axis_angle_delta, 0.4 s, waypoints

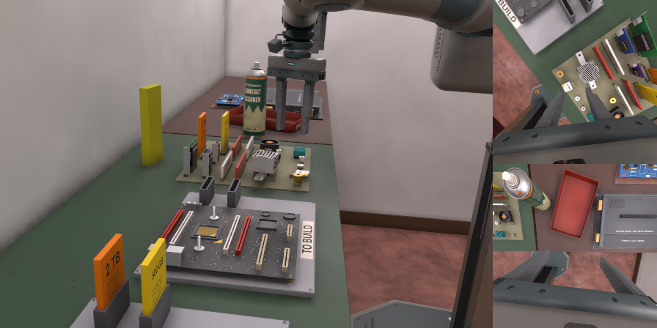R 475 -297 269, 0 0 -100, 0 -100 0, 128. L 451 251 128, 0 0 -100, 96 -29 0, 54. Base. Camera 265 1342 411, 25 -91 -33, -96 -27 3

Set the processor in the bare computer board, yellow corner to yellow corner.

right position: 0.0 0.0 0.0
left position: -3.1 -0.1 -7.0; rotation: 0.01 0.01 1.00 15.9; gripper: 4.7
base: 0.0 0.0 0.0
